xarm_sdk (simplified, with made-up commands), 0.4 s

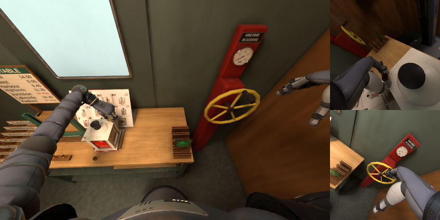R 330 -400 533, 0 0 -100, 100 0 0, 96, tips 15 -12 123, 21 106 124, 4 106 125, -13 107 122, -28 104 102. L 552 325 194, 0 0 -100, 26 97 0, 19, tips 17 -30 124, 23 -63 125, 6 -64 125, -10 -40 61, -21 -39 55. Base. Camera 127 -3 770, 65 -3 -76, -5 -100 0
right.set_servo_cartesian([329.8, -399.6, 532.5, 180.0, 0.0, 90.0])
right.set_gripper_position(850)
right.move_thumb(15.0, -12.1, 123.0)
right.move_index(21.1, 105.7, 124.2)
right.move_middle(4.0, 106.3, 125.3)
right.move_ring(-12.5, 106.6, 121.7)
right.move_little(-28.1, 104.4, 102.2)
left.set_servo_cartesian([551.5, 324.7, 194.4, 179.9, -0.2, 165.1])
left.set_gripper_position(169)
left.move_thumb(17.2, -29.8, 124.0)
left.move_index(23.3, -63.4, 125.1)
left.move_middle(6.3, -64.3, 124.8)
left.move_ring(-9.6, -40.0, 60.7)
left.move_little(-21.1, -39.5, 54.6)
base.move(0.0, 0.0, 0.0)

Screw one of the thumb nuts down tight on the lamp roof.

right.set_servo_cartesian([330.2, -400.3, 532.2, 180.0, 0.0, 90.0])
right.move_thumb(14.9, -12.0, 123.1)
right.move_index(21.1, 105.6, 124.3)
left.set_servo_cartesian([552.7, 323.6, 194.3, 179.7, -0.2, 187.4])
left.set_gripper_position(202)
left.move_thumb(16.7, -29.1, 123.9)
left.move_index(23.4, -66.4, 125.1)
left.move_middle(6.3, -67.3, 124.8)
left.move_ring(-9.7, -40.2, 61.1)
left.move_little(-20.8, -39.6, 56.0)
